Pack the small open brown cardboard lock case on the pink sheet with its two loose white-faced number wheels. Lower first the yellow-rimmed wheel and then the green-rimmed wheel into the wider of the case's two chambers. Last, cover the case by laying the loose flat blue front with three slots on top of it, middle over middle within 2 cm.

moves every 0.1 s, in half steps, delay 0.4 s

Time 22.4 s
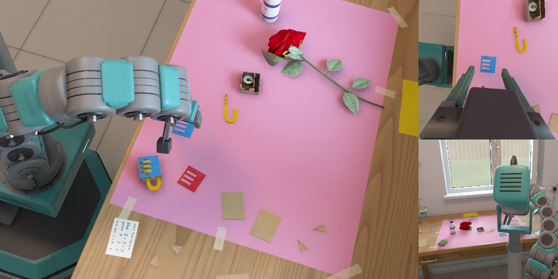C562 R495763402509594533596500472059e429706375

R501522508500500498497
R503544516
R503544518
R502536514
R502528510
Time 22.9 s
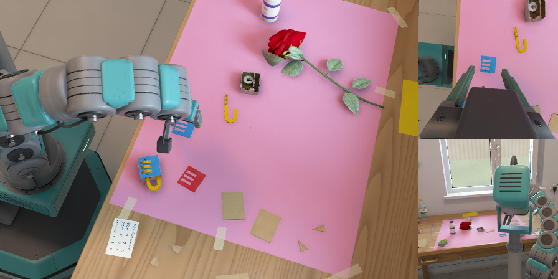C562 R495763402509594533596500472059e429706375

R499518506
hold
hold
R500502500500500500495
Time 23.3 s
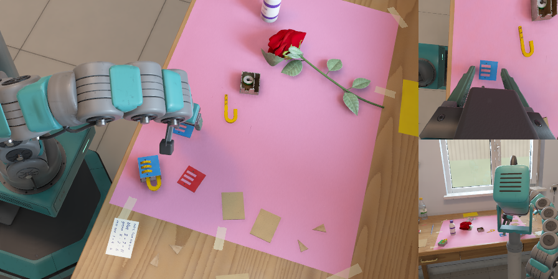C562 R496773406510594533596500472056e429710374

hold
hold
R498502500500500500495
hold
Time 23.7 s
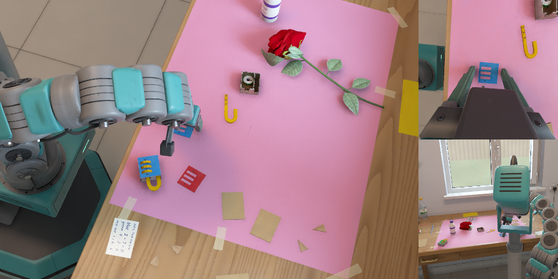C562 R496775407510594533596500472056e429711374

R498502500500500500495
hold
R500502500500500500495
hold
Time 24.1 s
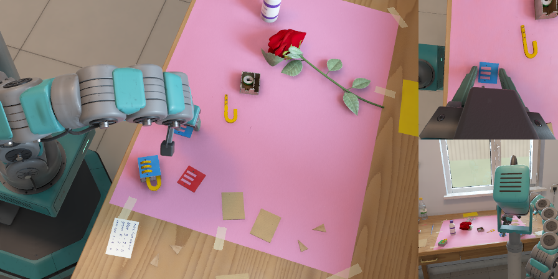C562 R496775407510594533596500472047e430711374

R500502500500500500495
R498502500500500500504
hold
hold
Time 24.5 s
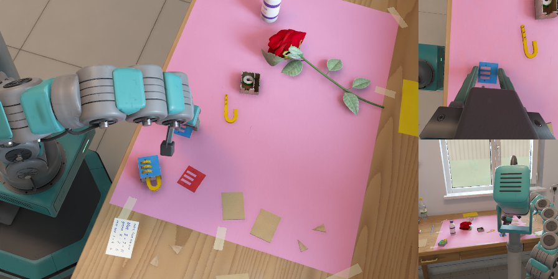C562 R496775407510594533596500472042e430711374

R500474500
R500448502500502500500
R510438508500510500500
R519444517500520500500
R528464522500530500500
R533484525500536500500
R535494526502536498500
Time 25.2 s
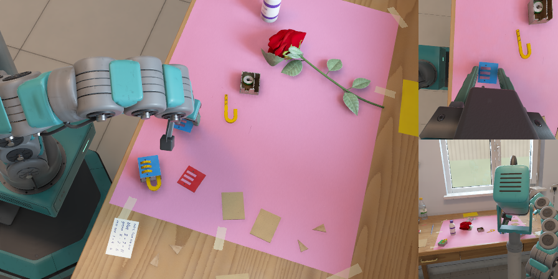C562 R496768407510594533595500470042e429708376

R535494526502536498500
R533494525502536498500
R535494524500536498500
R534494522500536498500
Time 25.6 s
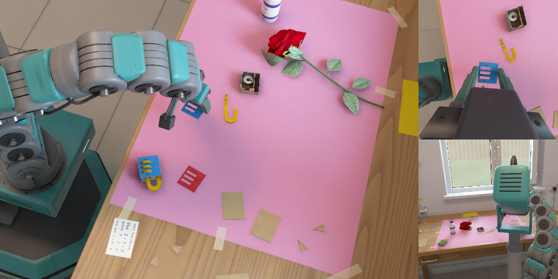C562 R503762412517594529586500449042e431703383

R532496523502536500500
R533496525502536500500
R535496524500536498500
R532494523500536498500
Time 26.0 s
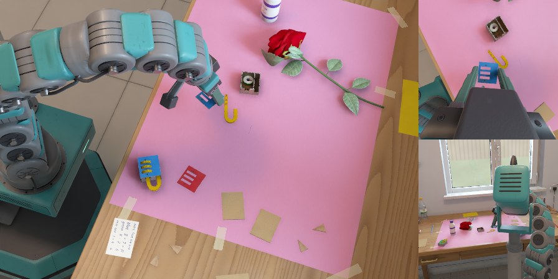C562 R511761418525594523569500427042e433701392

R530494523502536498500
R532494523502536498500
R532494523500536500500
R532496523500536500500
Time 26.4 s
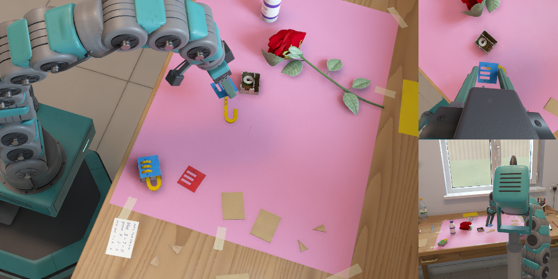C562 R519760424530594515546500411042e437699402

R530498523500534498500
R526496520500532498500
R523496518502528500500
R518496513502522500500
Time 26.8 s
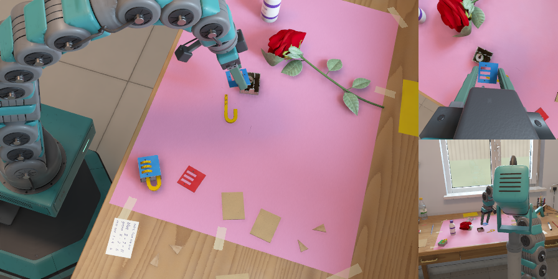C562 R526759429533594506519500402042e442698413

R514496510500516498500
R505496505500508498500
R500498500
hold
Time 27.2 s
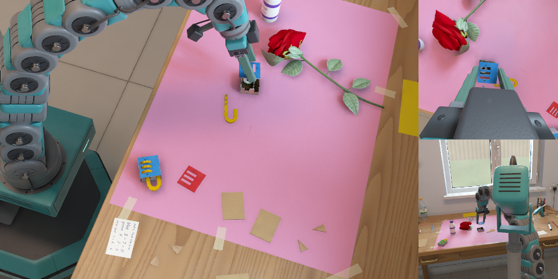C562 R532759434534594499496500400042e449700423

hold
R500516498
R500534498
R498536498
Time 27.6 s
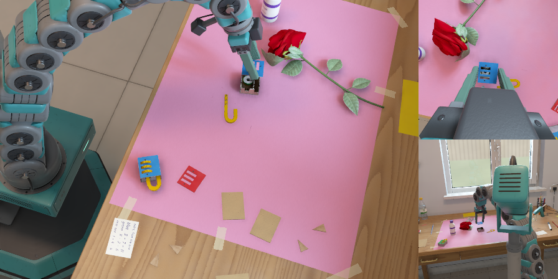C562 R534759435534594497491500400042e450700426

R495528497500498500500
R498522498
R496520499
R496514499
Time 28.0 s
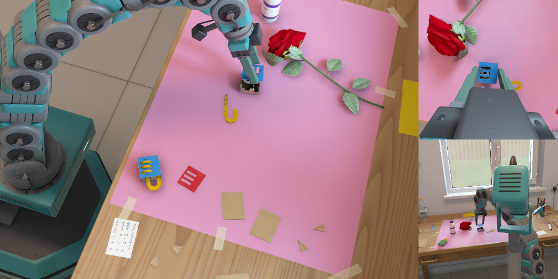C562 R534764434534594497491500400042e450701426

R498506498
hold
hold
hold
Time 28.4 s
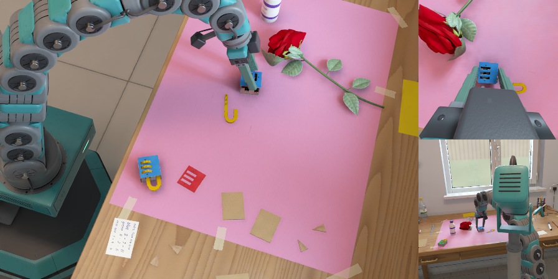C562 R534769434534594497492500400042e450702425

R500498500500500500510
R500498500500500500509
hold
R498496498
hold
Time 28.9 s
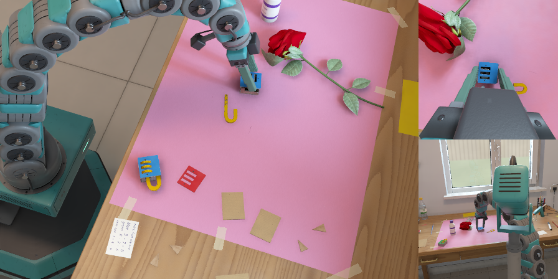C562 R534770434534594497492500400042e450703425

hold
R496486499
R494466499
R485450496
R471444495
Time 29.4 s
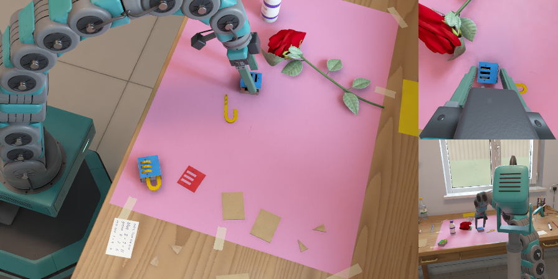C562 R534770434534594497492500400051e450703425

R461442495
R456448493
R460460493
R468470493
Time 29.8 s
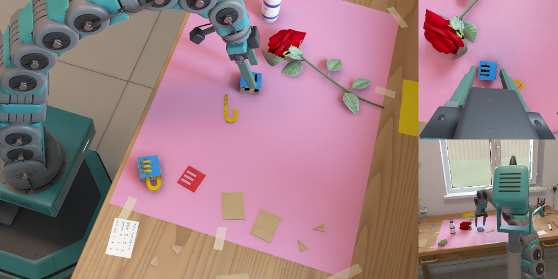C562 R533764434534594497492500400051e449701425

R477480496
R489490498
hold
hold
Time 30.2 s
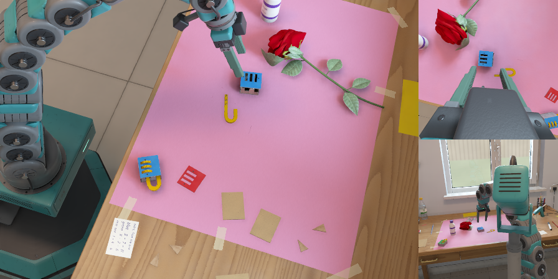C562 R524752433535594497492500400051e441696424

hold
hold
hold
hold
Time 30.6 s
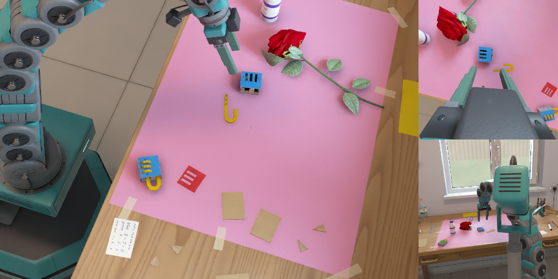C562 R521750432534594497492500400051e439695424

hold
hold
hold
hold
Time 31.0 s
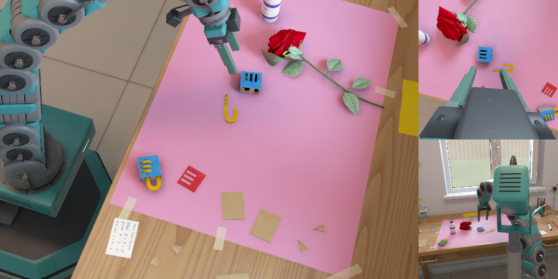C562 R522750432534594497492500400051e439695424

hold
hold
hold
hold
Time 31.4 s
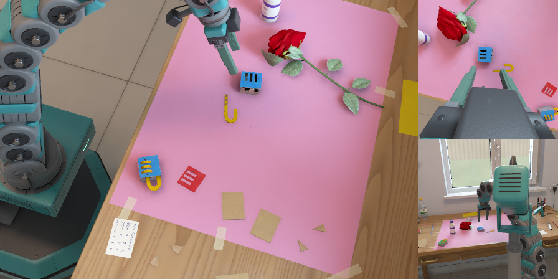C562 R522750432534594497492500400051e439695424

done
